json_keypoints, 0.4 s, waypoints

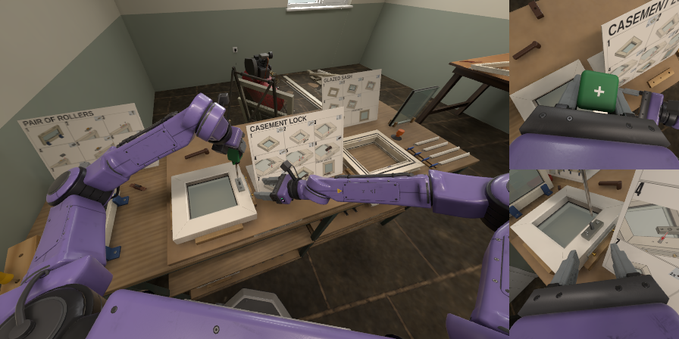R 487 32 973, 27 81 -53, 95 -31 0, 59. L 532 131 1130, 55 -11 -82, -21 -98 -1, 46. Base. Head 8 49. Camera 128 11 1496, 65 9 -76, 14 -99 0
{"right": {"points": [454.8, -64.3, 1036.2, 449.4, 44.9, 972.9, 524.5, 20.1, 973.0]}, "left": {"points": [465.1, 144.9, 1228.8, 524.6, 98.8, 1129.6, 538.5, 163.6, 1130.0]}, "base": [0.0, 0.0, 0.000], "head": [0.139, 0.859]}

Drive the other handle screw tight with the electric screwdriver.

{"right": {"points": [454.2, -64.5, 1036.3, 448.8, 44.7, 973.0, 523.9, 19.9, 973.2]}, "left": {"points": [437.4, 131.7, 1224.7, 497.9, 89.9, 1125.8, 510.3, 144.7, 1126.2]}, "head": [0.141, 0.859]}
